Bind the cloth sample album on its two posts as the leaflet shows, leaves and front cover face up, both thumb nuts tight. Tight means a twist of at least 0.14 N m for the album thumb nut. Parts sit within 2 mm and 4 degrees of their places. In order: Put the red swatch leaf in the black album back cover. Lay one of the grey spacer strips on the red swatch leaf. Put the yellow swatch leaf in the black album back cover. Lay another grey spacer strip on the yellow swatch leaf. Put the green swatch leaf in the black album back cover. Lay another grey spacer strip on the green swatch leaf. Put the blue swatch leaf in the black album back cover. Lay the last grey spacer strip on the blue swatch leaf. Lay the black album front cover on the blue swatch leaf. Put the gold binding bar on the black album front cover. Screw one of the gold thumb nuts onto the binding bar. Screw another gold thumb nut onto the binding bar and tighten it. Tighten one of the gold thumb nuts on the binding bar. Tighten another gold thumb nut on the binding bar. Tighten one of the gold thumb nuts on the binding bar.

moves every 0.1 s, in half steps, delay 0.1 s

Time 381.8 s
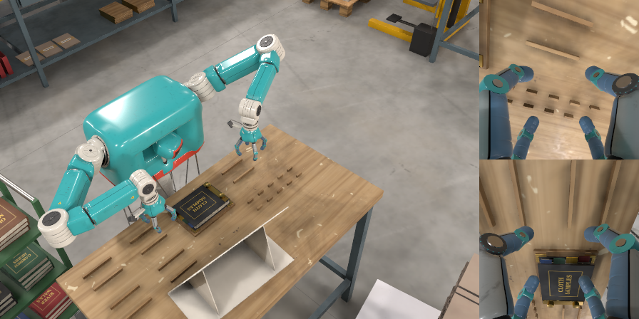C545 R408839514507599507499493600078t500454623i546500623m500545623r454500623e343794474 L495836597500600499471501596079t500547623i546500623m500454623r454500623e516762663

R460474451489500511500 L509492509
R478484472493500507500 L502496502
R491492489
hold
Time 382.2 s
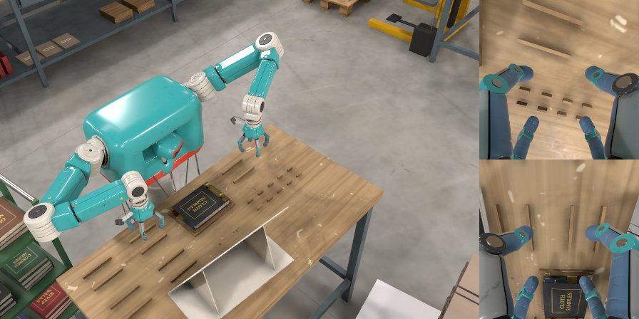C545 R400835504500600500499500600079t500454623i547500623m500546623r454500623e334788476 L497835599500600500471500596079t500547623i546500623m500454623r454500623e515763668

hold
hold
R498496502
hold
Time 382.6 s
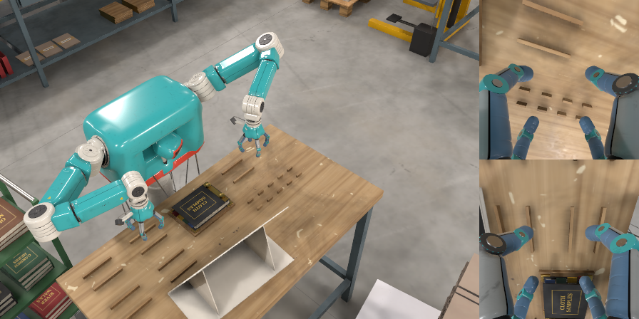C545 R400835504500600500499500600079t500454623i547500623m500546623r454500623e334788476 L497835599500600500471500596079t500547623i546500623m500454623r454500623e515763668

hold
hold
hold
hold
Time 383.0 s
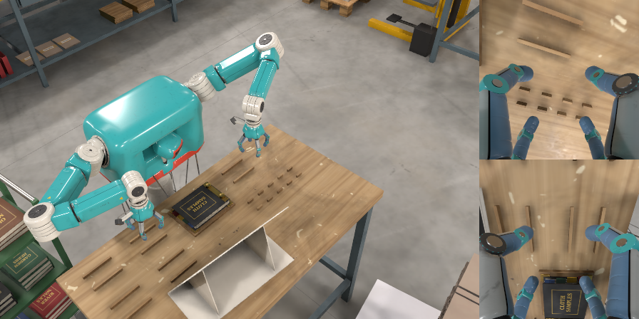C545 R400835504500600500499500600079t500454623i547500623m500546623r454500623e334788476 L497835599500600500471500596079t500547623i546500623m500454623r454500623e515763668

done
